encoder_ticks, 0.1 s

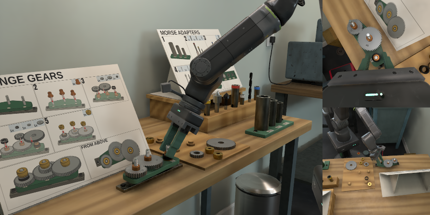R joints -14 33 96 24 25 139, 575 108 48, 40 28 -87, 57 -82 0, 37. Torso joints 391. Camera 374 917 365, 25 -94 -23, -97 -26 0
1889,2423,3144,2326,2331,3635,37,391

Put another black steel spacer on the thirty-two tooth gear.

1889,2394,3134,2298,2368,3663,37,391
